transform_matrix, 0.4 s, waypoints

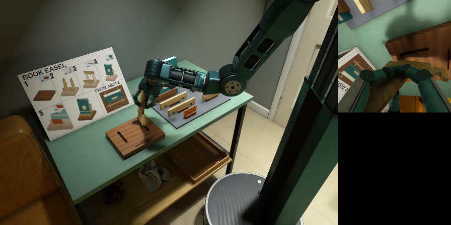R 567 -89 919, 37 -8 -92, 19 98 -1, 3, tips 0 -5 152, 6 4 151, -15 8 151. Base. Camera 376 700 1526, 8 -77 -63, -100 -8 -3
matrix: -0.909 0.185 0.373 0.567 0.166 0.983 -0.082 -0.089 -0.382 -0.013 -0.924 0.919; gripper: 0.003; thumb: 0.000 -0.005 0.152; index: 0.006 0.004 0.151; middle: -0.015 0.008 0.151
base: 0.000 0.000 0.000

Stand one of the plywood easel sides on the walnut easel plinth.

matrix: -0.955 -0.109 0.275 0.577 -0.150 0.980 -0.132 -0.083 -0.255 -0.167 -0.952 0.912; gripper: 0.016; thumb: 0.000 0.016 0.138; index: -0.019 -0.011 0.131; middle: 0.010 -0.005 0.134
